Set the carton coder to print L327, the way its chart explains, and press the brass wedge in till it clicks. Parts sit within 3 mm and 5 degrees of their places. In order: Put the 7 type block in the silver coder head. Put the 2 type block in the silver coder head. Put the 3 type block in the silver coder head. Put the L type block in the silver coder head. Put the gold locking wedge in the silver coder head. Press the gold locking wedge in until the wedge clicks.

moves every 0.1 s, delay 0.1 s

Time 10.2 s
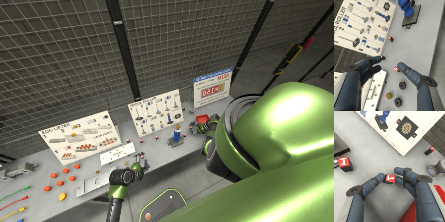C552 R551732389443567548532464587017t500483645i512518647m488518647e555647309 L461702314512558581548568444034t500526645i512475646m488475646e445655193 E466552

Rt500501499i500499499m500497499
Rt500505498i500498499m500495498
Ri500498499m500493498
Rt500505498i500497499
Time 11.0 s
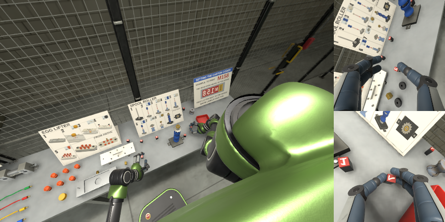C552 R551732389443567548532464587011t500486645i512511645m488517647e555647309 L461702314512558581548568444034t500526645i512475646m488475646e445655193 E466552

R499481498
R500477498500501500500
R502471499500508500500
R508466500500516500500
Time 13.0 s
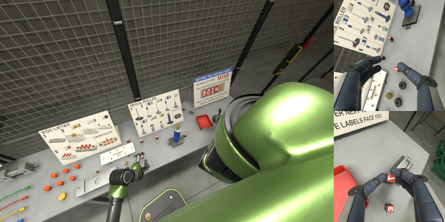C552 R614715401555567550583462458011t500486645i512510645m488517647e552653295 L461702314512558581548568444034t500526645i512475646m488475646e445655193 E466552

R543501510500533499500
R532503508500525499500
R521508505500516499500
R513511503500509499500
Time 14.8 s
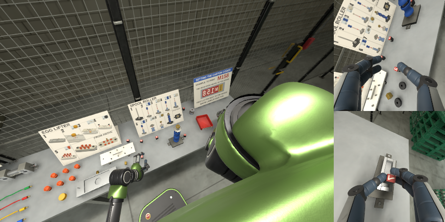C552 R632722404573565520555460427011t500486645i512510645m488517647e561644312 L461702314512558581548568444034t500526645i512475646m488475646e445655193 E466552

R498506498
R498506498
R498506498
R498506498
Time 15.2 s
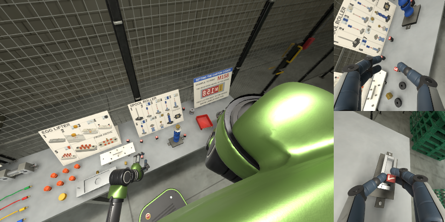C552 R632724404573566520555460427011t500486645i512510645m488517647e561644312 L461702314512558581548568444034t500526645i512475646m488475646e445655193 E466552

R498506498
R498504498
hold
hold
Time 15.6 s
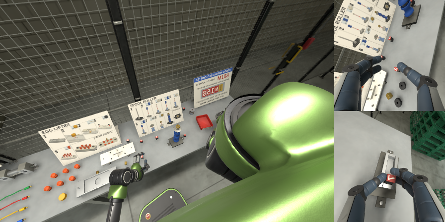C552 R631726404573565520555460427011t500486645i512510645m488517647e561644313 L461702314512558581548568444034t500526645i512475646m488475646e445655192 E466552

hold
Rt500502500m500496499 L497500502499503499500
Rt500499500m500499500 L494501507497506497500
Rt500498500i500502500m500501500 L486505517494515494500
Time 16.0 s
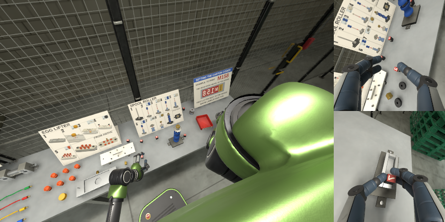C552 R631726404573565520555460427011t500486645i512510645m488517647e561644313 L461702315514558580547568443034t500526645i512475646m488475646e445655193 E466552

R499498498t500497500i500503500m500502500 L479510525490524490500
R499493499t500495500i500505500m500504499 L475520530486532488500
R499487499t500490500i500510500m500508499 L475529529484536486500
R498476498503497502500t500488501i500511501 L480534523483535487500
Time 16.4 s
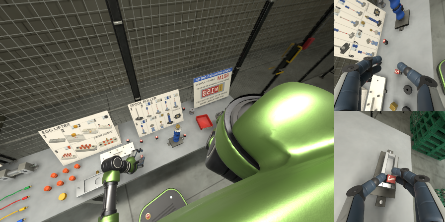C552 R631726404573566520555460427018t500482645i512514645m488520647e561644313 L456707322537563568537557426034t500526645i512475646m488475646e446657209 E466552

R495465496506494505500t500493501i500509501m500504500 L486534515484532489500
R483456488512490509500m500501500 L492528507487525492500
R469451482517486511500i500503501 L496523502490519494500
R453455474521482513500 L498522499
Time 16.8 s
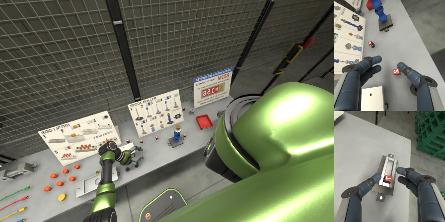C552 R627714401566568531564471428034t500474646i512524646m488526647e556650300 L452718326565566539514539409034t500526645i512475646m488475646e437651240 E466552

R441462470524480513500 L499523498496506499500
R434471468525480513500 L499519498
R434478469525481512500 L500512499
R444483474521485509500 L500505500
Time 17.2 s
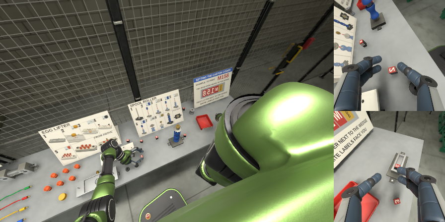C552 R611705395550566556578494438035t500474646i512525647m488526647e548655286 L452724326567566533510536407034t500526645i512475646m488475646e435649247 E466552

R458488480517489507500
R475492487511493504500
hold
hold
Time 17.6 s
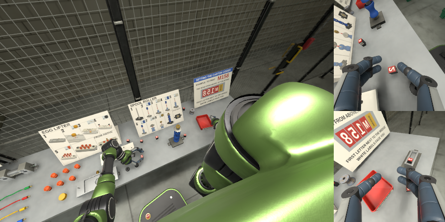C552 R598701390538559572585510448035t500474646i512525647m488526647e539657274 L452725327567567533509536407034t500526645i512475646m488475646e435648248 E466552

R498499498
hold
hold
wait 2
L500502498
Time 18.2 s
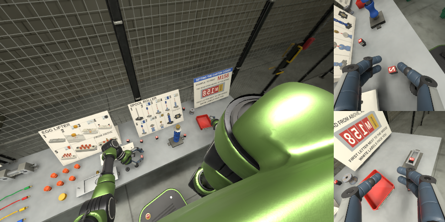C552 R597701389537558573585511449035t500474646i512525647m488526647e538657273 L452725327567567533509536407034t500526645i512475646m488475646e435648248 E466552

R500499499 L500506498501499500500
L500511498
L500515498t500497500i500503500m500503500
L500516498i500502500m500502500
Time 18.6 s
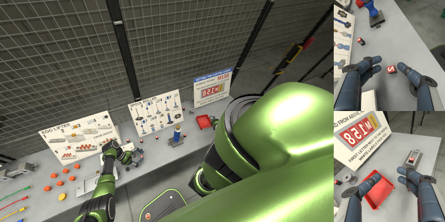C552 R597701389537558573585511449035t500474646i512525647m488526647e538657273 L452727326567566533510537407034t500526645i512475646m488475646e435648248 E466552

L500515498t500497500i500503500m500503500
L500511498t500498500
Lt500495498i500504499m500504499
Lt500499500i500501500m500501500
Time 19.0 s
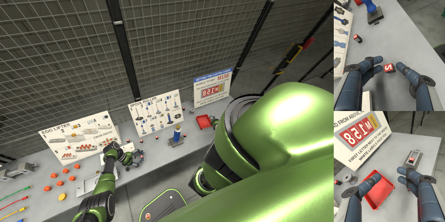C552 R597701389537558573585511449035t500474646i512525647m488526647e538657273 L453731326567566534510537408027t500523645i512478646m488478646e434647250 E466552

Lt500497500i500503500m500503500
Lt500492501i500510501m500510501
Lt500498500i500502500m500502500
Lt500499500i500502500m500502500
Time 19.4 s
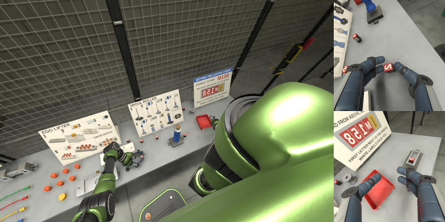C552 R597701389537558573585511449035t500474646i512525647m488526647e538657273 L453732326567566534510537408016t500517645i512484647m488483647e434647250 E466552

Lt500499500i500501500m500502500
Lt500495499i500505499m500505499
Lt500493498i500506498m500506498
Lm500506498
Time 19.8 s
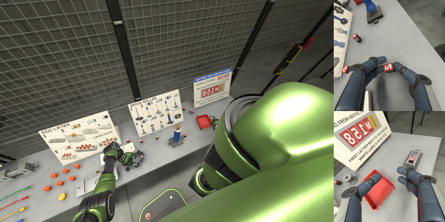C552 R597701389537558573585511449035t500474646i512525647m488526647e538657273 L453732326567566534510537408013t500516645i512487646m488484647e434647250 E466552

hold
Lt500496499i500501500m500507498
hold
hold
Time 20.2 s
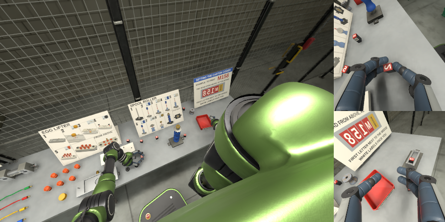C552 R597701389537558573585511449035t500474646i512525647m488526647e538657273 L453732326567566534510537408011t500515645i512490645m488484647e434647250 E466552

L500494499
L500488499
L500483499
L500480498500499499500
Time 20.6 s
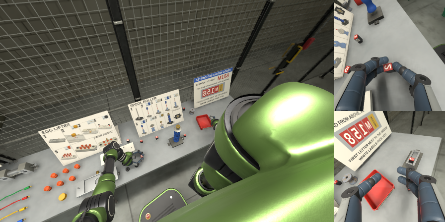C552 R597701389537558573585511449035t500474646i512525647m488526647e538657273 L453730326567567534510537408011t500515645i512490645m488484647e435647249 E466552

L502473496502495499500
L507466492504490500500
L522464480506483500500
L539466467509477501500
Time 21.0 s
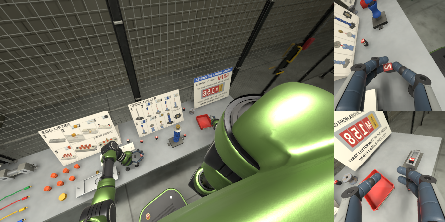C552 R597701389537558573585511449035t500474646i512525647m488526647e539657273 L453722325564566539516538409011t500515645i512490645m488484647e436650243 E466552

L554475455510473501500
L562484448511470502500
L560491449511471502500
L554495453510474502500
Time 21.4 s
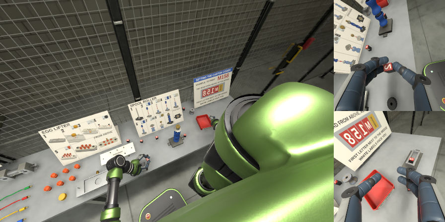C552 R597701389537558573585511449035t500474646i512525647m488526647e538657273 L469715314548563561538548421011t500515645i512490645m488484647e445657214 E466552

L541497463508480501500
L529499473506485500500
L517500483
hold
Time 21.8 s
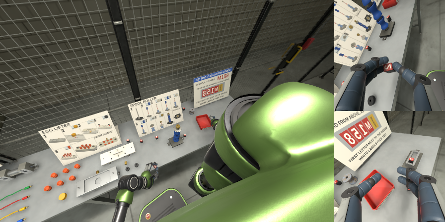C552 R597701390537558573585511449035t500474646i512525647m488526647e538657274 L481714304532559574553554435011t500515645i512490645m488484647e443655192 E466552

hold
hold
hold
L500500499501500500500
L500500499
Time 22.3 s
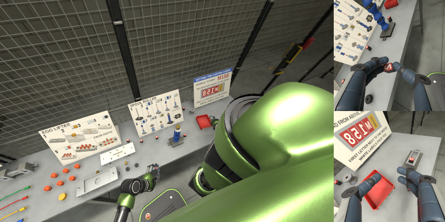C552 R597701390537558573585511449035t500474646i512525647m488526647e538657273 L482714303531557576554555436011t500515645i512490645m488484647e442654188 E466552

hold
hold
hold
B501497499
B501492497
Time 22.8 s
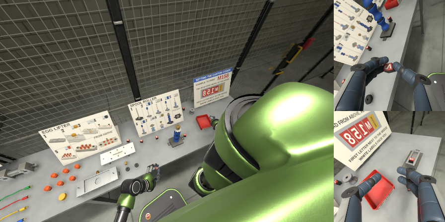C552 R597701390537558573585511449035t500474646i512525647m488526647e538657273 L482714303531557576554555437011t500515645i512490645m488484647e442654188 E466552

B502485494
B504479492
B505473490
B506467488
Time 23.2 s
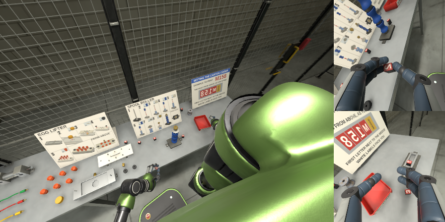C552 R598701390537558573585511449035t500474646i512525647m488526647e539657275 L483714303531557576555555437011t500515645i512490645m488484647e443654189 E466552

B506462485
B507457483
B508452482
B509448481
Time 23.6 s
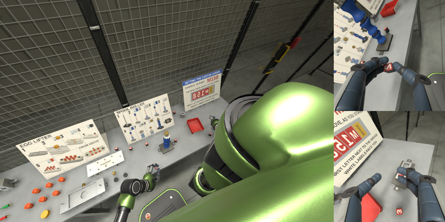C552 R597701390537558573585511449035t500474646i512525647m488526647e539657273 L483714303531557576554555437011t500515645i512490645m488484647e442654188 E466552

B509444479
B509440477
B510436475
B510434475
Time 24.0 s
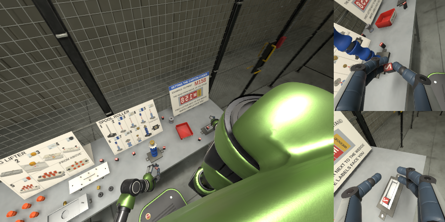C552 R597701390537558573585511449035t500474646i512525647m488526647e539657274 L483714303531557576554555437011t500515645i512490645m488484647e443654188 E466552

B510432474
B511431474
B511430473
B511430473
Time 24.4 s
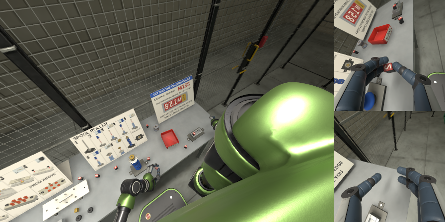C552 R597701390537558573585511449035t500474646i512525647m488526647e538657273 L482714303531557576554555437011t500515645i512490645m488484647e442654188 E466552

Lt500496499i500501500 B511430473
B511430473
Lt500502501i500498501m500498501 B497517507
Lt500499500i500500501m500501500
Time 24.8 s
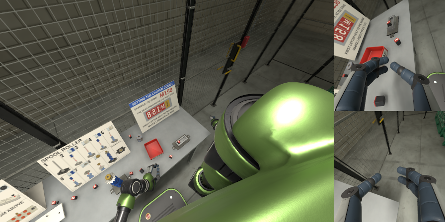C552 R597701389537558573585511449035t500474646i512525647m488526647e538657273 L482715303531557576554555437003t500510644i512490645m488490645e442654188 E466552

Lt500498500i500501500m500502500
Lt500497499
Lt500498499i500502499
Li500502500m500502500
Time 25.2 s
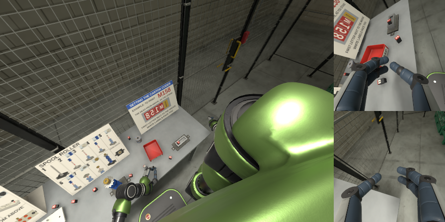C552 R590700384537557573585511449035t500474646i512525647m488526647e529656264 L476714297531556577555555437001t500509644i512490646m488491645e438652179 E466552

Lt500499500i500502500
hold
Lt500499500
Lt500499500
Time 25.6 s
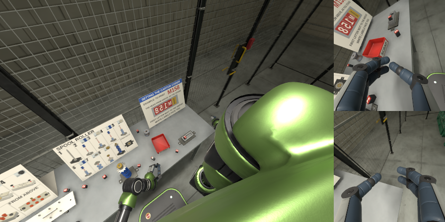C551 R600701392537557573585512448035t500474646i512525647m488526647e541657279 L485714306531557577554556437000t500508643i512492645m488493645e443655194 E466552

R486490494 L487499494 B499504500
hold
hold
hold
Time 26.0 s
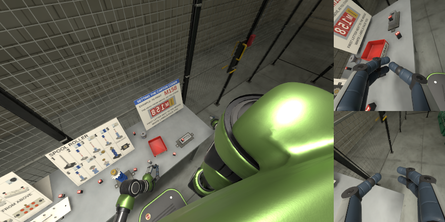C552 R597701388537558573585511449035t500474646i512525647m488526647e538657270 L482714301531557576555555437000t500507643i512493645m488493645e442654185 E466552

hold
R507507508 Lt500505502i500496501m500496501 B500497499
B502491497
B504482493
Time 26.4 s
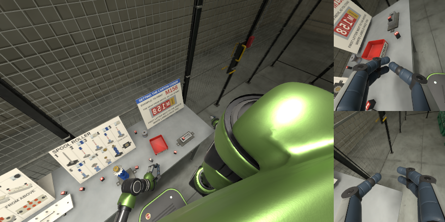C552 R598701390536558573585511449035t500474646i512525647m488526647e538657274 L483714303531557576554555437000t500508644i512492645m488493645e441654189 E466552

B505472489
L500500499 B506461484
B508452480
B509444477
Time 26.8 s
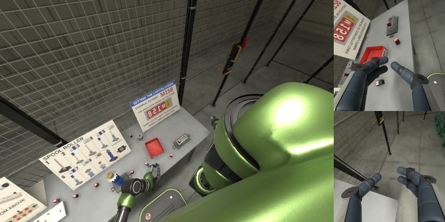C552 R599700391537557573585511449035t500474646i512525647m488526647e541657276 L484714304531556576555555437005t500512645i512489646m488490646e444654191 E466552

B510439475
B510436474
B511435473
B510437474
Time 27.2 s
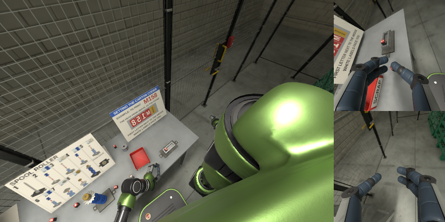C552 R598701390537558573585511449035t500474646i512525647m488526647e538657273 L483714303531557576554555437005t500512645i512489646m488490646e441654188 E466552

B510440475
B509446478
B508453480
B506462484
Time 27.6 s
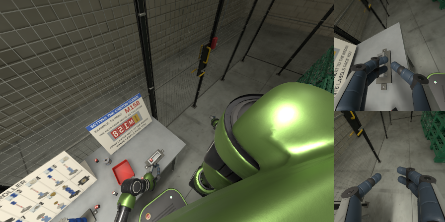C552 R598701390536558573585511449035t500474646i512525647m488526647e538657273 L483714303531557576554555437005t500512645i512489646m488490646e441654188 E466552

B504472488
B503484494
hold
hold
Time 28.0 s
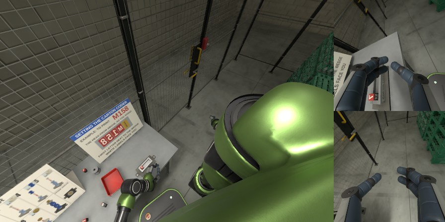C552 R597702389536558573585511449035t500474646i512525647m488526647e537657272 L482714302531557576554555437005t500512645i512489646m488490646e440654187 E466552

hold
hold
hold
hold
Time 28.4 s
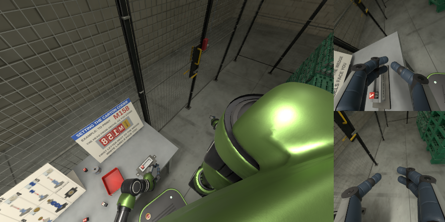C552 R598701390537558573585511449035t500474646i512525647m488526647e540657275 L483714303531557576555555437005t500512645i512489646m488490646e443654189 E466552

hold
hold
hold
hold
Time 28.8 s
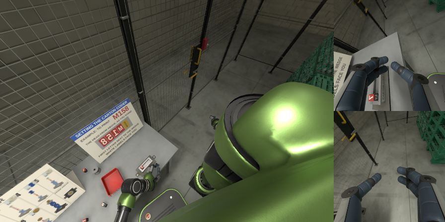C552 R598701390536558573585511449035t500474646i512525647m488526647e538657274 L483714303531557576554555437005t500512645i512489646m488490646e441654188 E466552

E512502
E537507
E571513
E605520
